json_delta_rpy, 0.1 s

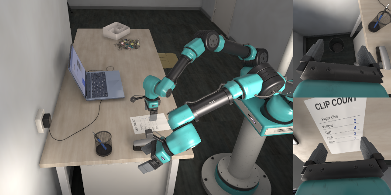R 746 49 75, 0 0 -100, 7 -100 0, 94. L 860 492 211, 76 -14 -64, -27 -95 -12, 94. Camera 1002 1141 965, -17 -80 -57, -98 17 4

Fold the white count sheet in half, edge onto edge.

{"right": {"position": {"x": 0.8, "y": 0.8, "z": -3.0}}}
